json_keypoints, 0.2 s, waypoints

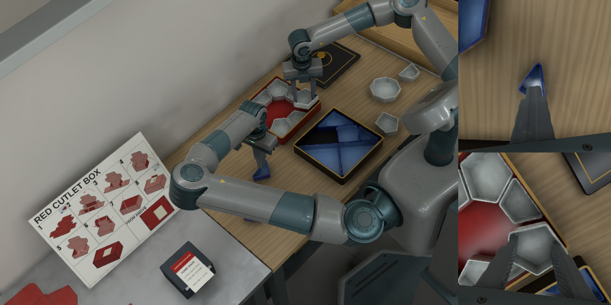R 644 -42 955, 0 0 -100, -55 -84 0, 51. L 521 239 945, 0 0 -100, 94 34 0, 0. Base. Camera -387 722 2419, 55 -23 -80, -56 -81 -15
{"right": {"points": [644.0, -41.9, 1074.9, 663.1, -12.1, 954.9, 624.5, -71.3, 954.9]}, "left": {"points": [520.9, 239.6, 1065.1, 530.3, 242.7, 945.1, 511.5, 235.9, 945.1]}, "base": [0.0, 0.0, 0.000]}

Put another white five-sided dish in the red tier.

{"right": {"points": [643.4, -41.2, 1067.9, 663.6, -10.8, 947.8, 623.9, -72.8, 948.0]}, "left": {"points": [520.7, 240.5, 1057.0, 530.0, 243.6, 937.0, 511.2, 236.8, 937.0]}}
